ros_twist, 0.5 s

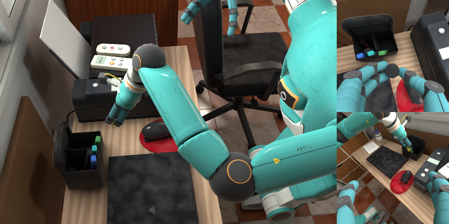R 374 -141 355, 47 62 -62, 69 -70 -17, 126, tips 0 -75 146, 12 74 147, -12 74 147. L 638 24 199, 41 -14 -90, -31 -95 0, 16, tips 0 18 145, 12 -17 146, -12 -13 146. Camera 550 596 883, -6 -64 -77, -100 9 0

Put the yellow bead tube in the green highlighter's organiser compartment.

right_twist: {linear: {x: 0.000, y: 0.000, z: 0.000}, angular: {x: 0.00, y: 0.00, z: 0.00}}
right_gripper: {position: 0.126}
right_thumb: {thumb_x: 0.000, thumb_y: 0.000, thumb_z: 0.000}
right_index: {index_x: 0.000, index_y: 0.000, index_z: 0.000}
right_middle: {middle_x: 0.000, middle_y: 0.000, middle_z: 0.000}
left_twist: {linear: {x: 0.014, y: -0.010, z: 0.004}, angular: {x: 0.00, y: 0.01, z: -0.03}}
left_gripper: {position: 0.001}
left_thumb: {thumb_x: 0.000, thumb_y: 0.000, thumb_z: 0.000}
left_index: {index_x: 0.000, index_y: 0.000, index_z: 0.000}
left_middle: {middle_x: 0.000, middle_y: 0.000, middle_z: 0.000}
